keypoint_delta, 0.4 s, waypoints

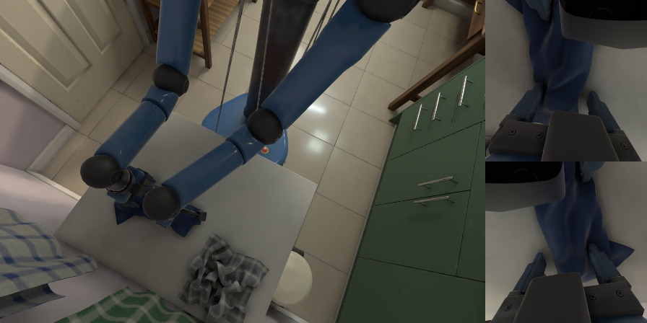R -260 724 116, 6 100 -3, -44 0 -90, 78. L -153 723 65, -7 100 4, 45 0 89, 80. Base. Camera 1521, 8 95 30, 100 -8 0

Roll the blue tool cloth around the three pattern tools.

R499500498495501491501498503 L499501496497499494503499506 B501500500
